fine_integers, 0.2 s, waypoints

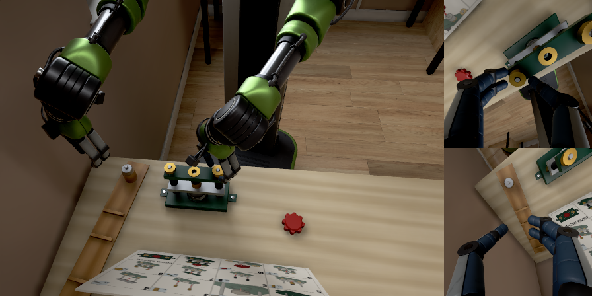R 580 -220 986, 0 0 -100, 26 97 0, 33, tips 0 -25 145, 12 24 147, -12 25 147. L 481 39 897, 0 1 -100, -47 -88 -1, 33, tips 0 26 145, 12 -24 146, -12 -24 147. Base. Camera 869 190 1542, -56 -20 -80, -31 95 -2
58048,-22031,98642,-4094,-31126,-4,3280,0,-2527,14550,1151,2441,14677,-1152,2484,14669,48092,3940,89715,-30430,7585,5,3292,0,2576,14545,1152,-2440,14642,-1151,-2412,14651,0,0,0

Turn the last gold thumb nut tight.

58054,-22033,98651,-4103,-31120,17,3309,0,-2508,14552,1152,2469,14654,-1152,2480,14628,48091,3957,89749,-31287,-2190,-89,3333,0,2566,14548,1152,-2450,14636,-1151,-2373,14646,14,0,0
